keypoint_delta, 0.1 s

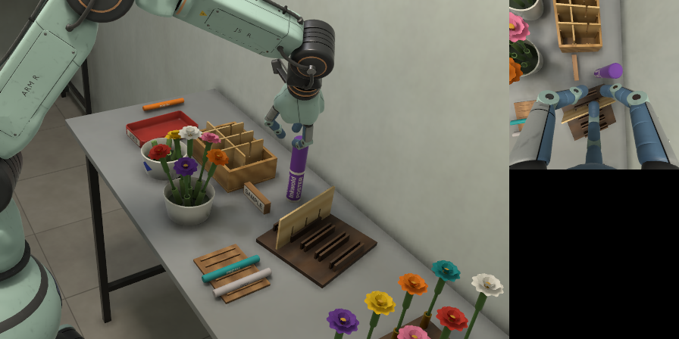R 122 584 997, -1 90 43, 100 1 1, 22, tips 0 -19 146, 16 10 146, -17 9 147. Base. Camera 1600, 5 56 83, 100 -8 0

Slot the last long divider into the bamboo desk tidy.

R502500479529500511534500484t500500500i500500500m500500500
